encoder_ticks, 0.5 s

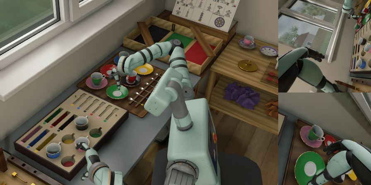R joints 125 107 -93 129 112 -119 146, 492 -402 111, 0 1 -100, 50 -87 0, 78, tips 12 -6 105, 20 84 105, 5 85 106. L joints 29 88 49 113 143 -81 -5, 470 310 330, 58 -26 -77, -30 81 -50, 81, tips 13 10 103, 18 -89 104, 3 -90 105. Torso joints 71. Camera 241 1026 1259, 7 -77 -64, -99 -15 7
3466,3267,989,3518,3323,696,3712,78,12,-6,105,20,84,105,5,85,106,2381,3046,2601,3335,3672,1127,1988,81,13,10,103,18,-89,104,3,-90,105,71

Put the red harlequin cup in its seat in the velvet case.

3495,3441,910,3427,3276,688,3640,78,12,-6,105,20,84,105,5,85,106,2382,3047,2601,3334,3672,1127,1988,81,13,10,103,18,-89,104,3,-89,105,71
